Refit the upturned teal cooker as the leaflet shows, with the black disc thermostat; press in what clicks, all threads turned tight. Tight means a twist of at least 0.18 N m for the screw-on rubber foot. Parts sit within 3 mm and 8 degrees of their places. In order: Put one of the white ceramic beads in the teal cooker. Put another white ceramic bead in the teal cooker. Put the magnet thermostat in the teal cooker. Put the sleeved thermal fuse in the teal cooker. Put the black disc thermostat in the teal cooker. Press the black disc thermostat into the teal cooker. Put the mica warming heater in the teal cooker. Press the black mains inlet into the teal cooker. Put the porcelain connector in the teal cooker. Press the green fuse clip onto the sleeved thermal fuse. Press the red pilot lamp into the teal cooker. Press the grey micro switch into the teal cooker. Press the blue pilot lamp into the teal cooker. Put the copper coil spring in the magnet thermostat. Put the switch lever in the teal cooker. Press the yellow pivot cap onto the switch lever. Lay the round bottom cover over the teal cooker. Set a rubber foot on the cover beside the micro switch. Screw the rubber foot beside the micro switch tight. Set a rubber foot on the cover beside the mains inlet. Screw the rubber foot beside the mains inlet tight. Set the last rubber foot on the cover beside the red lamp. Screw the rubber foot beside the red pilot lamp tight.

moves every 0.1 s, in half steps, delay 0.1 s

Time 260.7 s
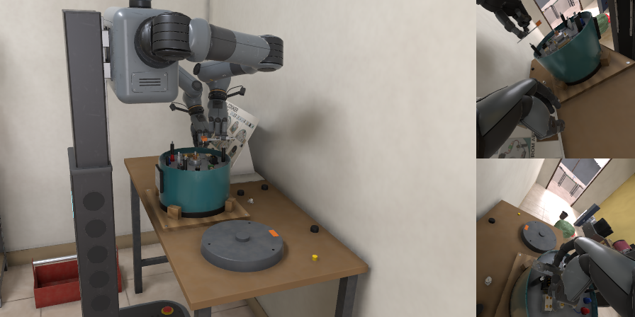C519 R487612616498600501506501400005t517531607i525559609m506545564r486543556e522533569 L465641677500600500447500585022t517472623i525434624m506434624r487459567e393530697

R488504500501482502500e493494512
R493502500500490500500
hold
R500500500
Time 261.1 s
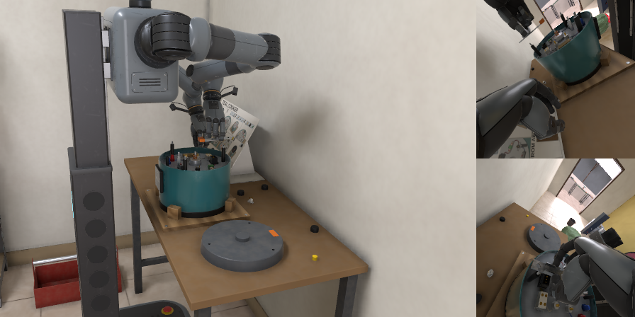C519 R486612616498600500515501401005t517531607i525559609m506545564r486543556e521532570 L465641677500600500447500585022t517472623i525434624m506434624r487459567e393530697

hold
B499500500
B491500500
B476500500
B462500500
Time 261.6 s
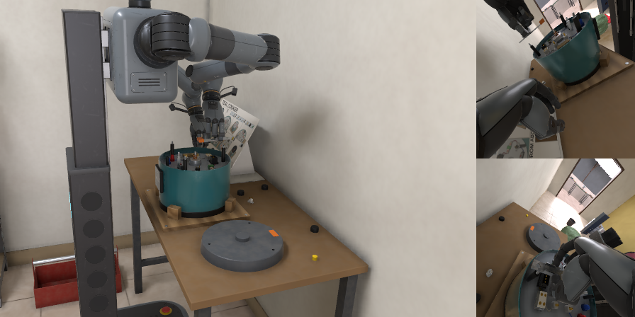C519 R484613616497600500515501401005t517531607i525559609m506545564r486543556e519532570 L463641676499600500447500585022t517472623i525434624m506434624r487459567e391530696

R487494494502500499500 B453500500
B450500500
B454500499
B465500499
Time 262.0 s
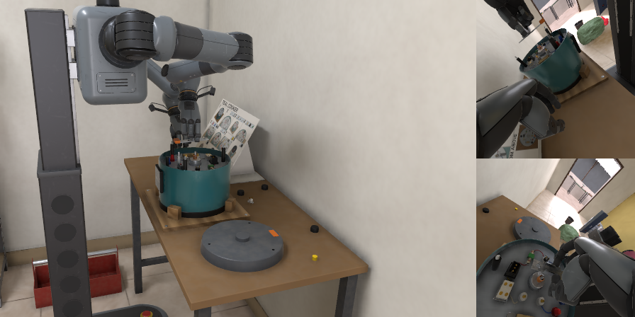C519 R463612607498600501515501401005t517531607i525559609m506545564r486543556e502532562 L442640668500600500447500585022t517472623i525434624m506434624r487459567e373530689

B481500499
hold
hold
hold
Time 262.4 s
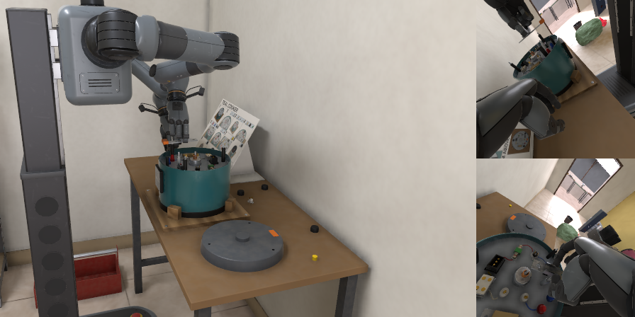C519 R458612605498600501515501401005t517531607i525559609m506545564r486543556e493532558 L437641665500600500447500585022t517472623i525434624m506434624r487459567e365530685

hold
hold
R491510497
R492526498500498500500
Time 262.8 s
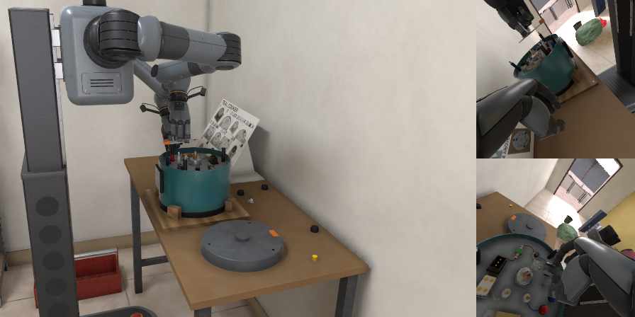C519 R457612604498600501515501401005t517531607i525559609m506545564r486543556e493532558 L437641665500600500447500585022t517472623i525434624m506434624r487459567e365530685

R497532499
R500526500
R499514498
R499504498502500499500
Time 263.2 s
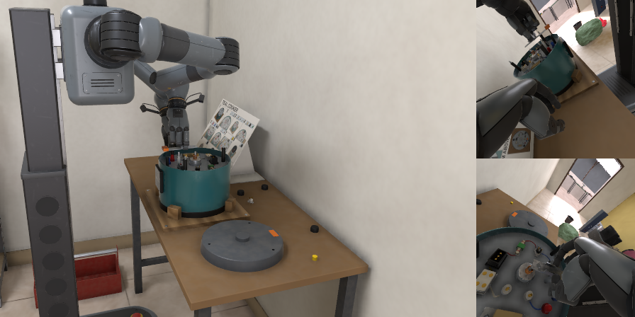C519 R456619604497600501515501401005t517531607i525559609m506545564r486543556e491535559 L437641665500600500447500585022t517472623i525434624m506434624r487459567e365530685

hold
R502500499 L502500499
hold
Rt503510496i499488492
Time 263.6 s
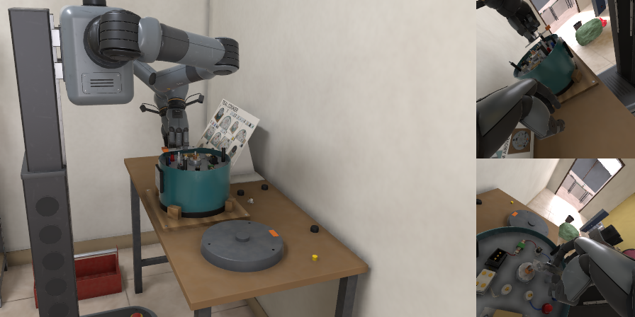C519 R456619604498600501515502401005t517531607i525559609m506545564r486543556e491535559 L437641665500600500447500585022t517472623i525434624m506434624r487459567e365530685

R502500499498500501500
R506504501496502505500
R508506502494502506500
R508506502496500505500
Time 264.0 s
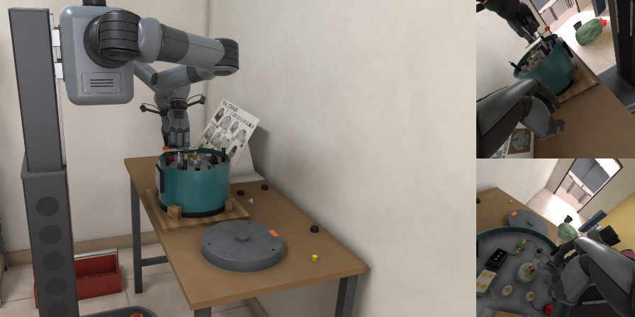C519 R457619604496600499515500401005t518531607i525559609m506545564r486543556e491536559 L437641665500600500447500585022t517472623i525434624m506434624r487459567e365530685

R504506502498500504500
R500506500
R499506498
R500508500
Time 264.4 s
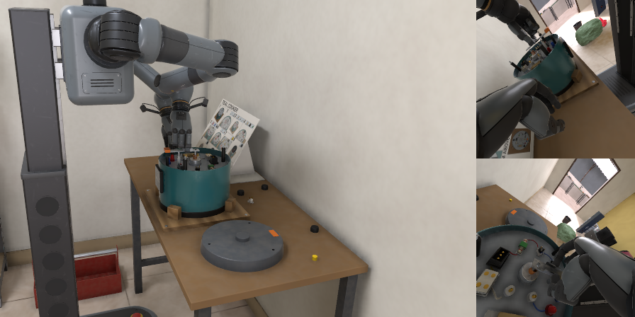C519 R458621604494600498515499401005t518531607i525559609m506545564r486543556e491537559 L437641665500600500447500585022t517472623i525434624m506434624r487459567e365530685

R500508500
R500506500
R500504500
hold
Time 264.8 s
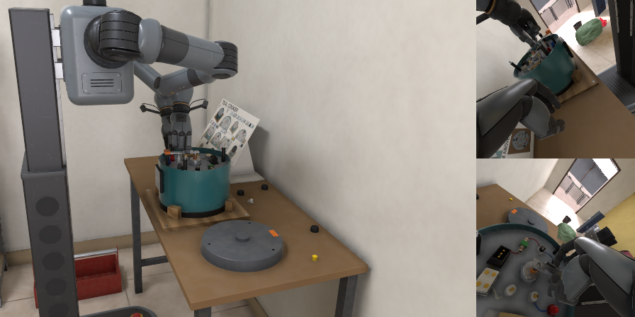C519 R458622605494600498515499401005t518531607i525559609m506545564r486543556e490538560 L437641665500600500447500585022t517472623i525434624m506434624r487459567e365530685

hold
R500500500
hold
R500504500
R500510500
R500512500
